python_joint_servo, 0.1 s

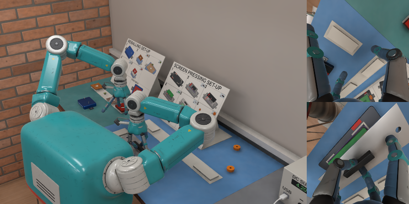R joints 101 32 -63 119 -76 95 -59, 304 -29 84, -1 0 -100, 98 -21 -1, 7, tips 0 -10 122, 76 0 122, 0 11 122, -81 0 120. L joints 142 62 -124 111 -50 67 123, 424 211 125, 0 0 -100, 33 94 0, 75, tips 0 44 123, 96 0 108, 0 -44 123, -96 0 108. Torso joints 293. Base. Camera -498 -955 938, 62 63 -47, 71 -71 -3
right.servo_j([1.759, 0.567, -1.097, 2.078, -1.332, 1.667, -1.031])
right.gripper.move(0.007)
right.move_thumb(0.000, -0.010, 0.122)
right.move_index(0.076, 0.000, 0.122)
right.move_middle(0.000, 0.011, 0.122)
right.move_ring(-0.081, 0.000, 0.120)
left.servo_j([2.481, 1.086, -2.172, 1.937, -0.872, 1.177, 2.154])
left.gripper.move(0.075)
left.move_thumb(0.000, 0.044, 0.123)
left.move_index(0.096, 0.000, 0.108)
left.move_middle(0.000, -0.044, 0.123)
left.move_ring(-0.096, 0.000, 0.108)
torso.move(0.293)
base.move(0.000, 0.000, 0.000)

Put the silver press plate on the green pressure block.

right.servo_j([1.762, 0.571, -1.096, 2.101, -1.322, 1.672, -1.010])
right.gripper.move(0.000)
right.move_thumb(0.000, 0.014, 0.103)
right.move_middle(0.000, -0.023, 0.093)
right.move_ring(-0.085, 0.000, 0.117)
left.servo_j([2.482, 1.086, -2.172, 1.939, -0.872, 1.176, 2.155])
left.move_thumb(0.000, 0.045, 0.123)
left.move_index(0.096, 0.000, 0.109)
left.move_ring(-0.096, 0.000, 0.109)
